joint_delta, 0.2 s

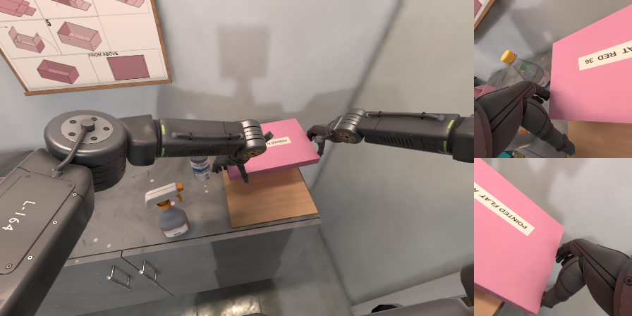R joints 90 58 -120 85 63 -28 50, 595 -354 926, 0 5 -100, 100 -1 0, 68, tips 8 -1 104, 16 81 104, 3 77 105, -11 77 102, -24 79 90. L joints 87 -4 -111 73 70 -81 123, 521 -68 936, -15 -13 -98, -76 -62 20, 81, tips 12 11 103, 17 -82 106, 4 -90 105, -11 -90 102, -24 -88 86. Torso joints 804. Base. Head -9 49. Camera 132 -15 1470, 64 -10 -76, -16 -99 0

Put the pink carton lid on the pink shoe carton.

R595541514560582412424485t505505501i502495501m500500500r500500500l500500500 L610506503546601482487500t500500500i503507501m500501500r500500500l500500500 B500500500
